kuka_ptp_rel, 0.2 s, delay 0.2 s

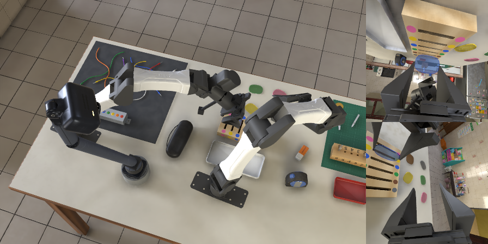R joints -41 23 96 75 27 5, 377 -376 908, 51 74 -45, 52 15 84, 58. L joints 63 53 47 34 73 -17, 310 -276 840, 5 -74 -67, 100 6 1, 55. Camera -430 -442 2147, 43 23 -87, 41 -91 -4

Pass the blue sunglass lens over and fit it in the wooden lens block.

R: PTP_REL {A1 -0.04, A2 0.09, A3 -0.20, A4 0.00, A5 0.00, A6 0.00}
L: PTP_REL {A1 0.00, A2 1.46, A3 -0.92, A4 0.41, A5 -0.22, A6 0.18}
L: GRIP(52.2)
